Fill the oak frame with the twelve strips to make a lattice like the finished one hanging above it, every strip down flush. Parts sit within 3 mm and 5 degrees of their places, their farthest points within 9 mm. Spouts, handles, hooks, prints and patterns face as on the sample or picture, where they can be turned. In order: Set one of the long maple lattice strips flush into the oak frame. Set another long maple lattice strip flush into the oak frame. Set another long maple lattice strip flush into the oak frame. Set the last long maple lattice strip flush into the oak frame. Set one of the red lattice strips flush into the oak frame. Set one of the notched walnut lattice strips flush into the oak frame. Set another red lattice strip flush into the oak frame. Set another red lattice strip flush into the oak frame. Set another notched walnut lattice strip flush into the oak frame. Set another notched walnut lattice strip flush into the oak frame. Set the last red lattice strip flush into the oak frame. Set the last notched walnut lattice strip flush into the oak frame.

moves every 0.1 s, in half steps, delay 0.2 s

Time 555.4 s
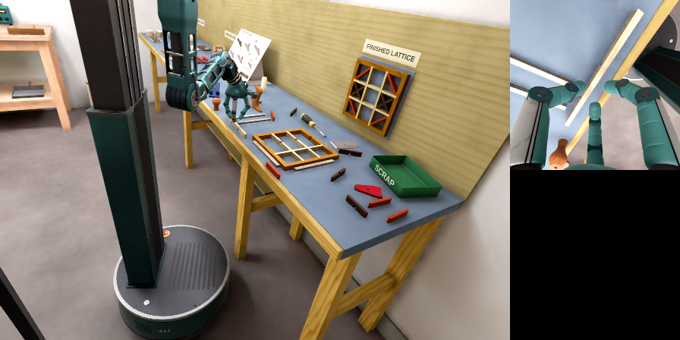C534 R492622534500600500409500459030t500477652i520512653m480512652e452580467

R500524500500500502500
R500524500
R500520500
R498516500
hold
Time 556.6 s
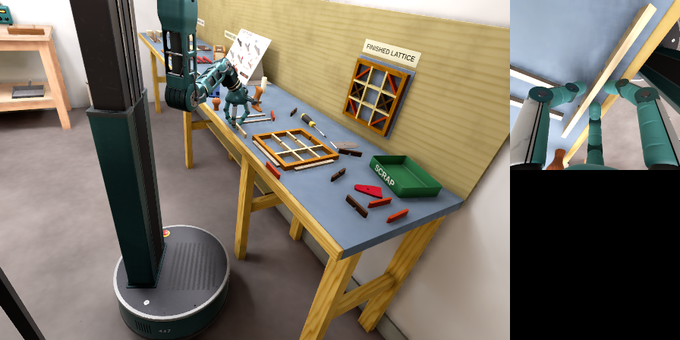C534 R492629534500600500409499459027t500479652i519511653m481511653e451580466

Rt500519492i492495497m508495498
Rt500520491i488493495m512493496
Rt500521489i485491492m514492493
Ri484491492m516491492
hold
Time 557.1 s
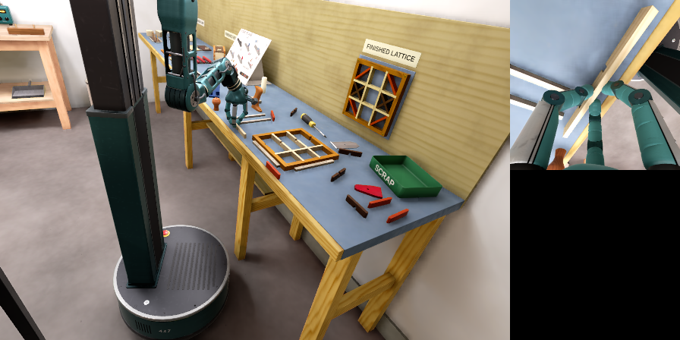C534 R492629534500600500409500459015t500489653i516509654m485509655e451580466

hold
R503486496500502500500
R507468493500508500500
R527456486500522500500
R549458474500538502500
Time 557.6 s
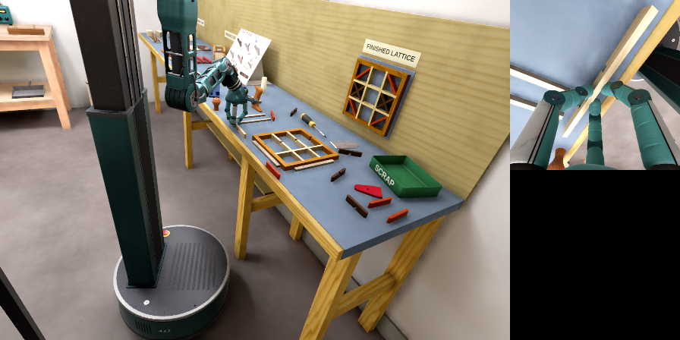C534 R492628534500600500409500459013t500489653i515509654m485508654e451580466

R571468463499554504500
R584480457499562504500
R589488454498566502500
R589492450498568502500
R589496452500570502500
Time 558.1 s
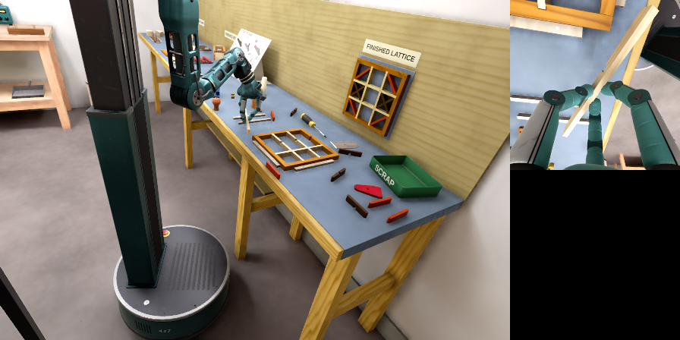C534 R506619526497600501400497496013t500489653i515509654m485508654e455580472

R589498452500570502500
R589500452500568502500
R587502451500566502500
R578504456500560502500
R567506462502552500500
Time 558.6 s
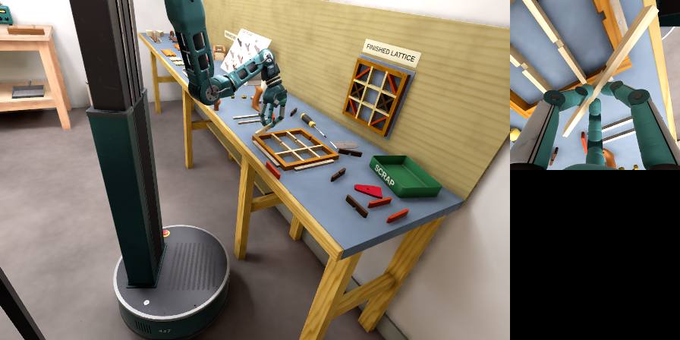C534 R530618513495600504418494557013t500489653i515509654m485508654e469577481

R554510470502542500500
R538512478500530500500
R522514487498518500500
R511514496500508500500
R504512499
